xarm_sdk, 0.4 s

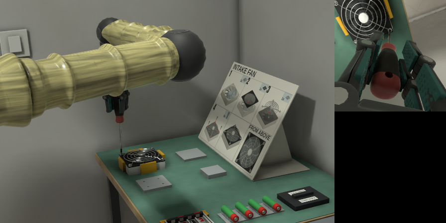R 698 254 197, 0 1 -100, -60 80 1, 31. Base. Camera -109 -1119 631, 57 78 -28, 80 -60 -6
arm.set_servo_cartesian([698.1, 253.7, 197.1, 179.5, 0.3, -142.9])
arm.set_gripper_position(233)
base.move(0.0, 0.0, 0.0)

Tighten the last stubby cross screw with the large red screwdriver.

arm.set_servo_cartesian([696.6, 257.2, 195.8, 179.7, -0.3, -190.4])
arm.set_gripper_position(0)
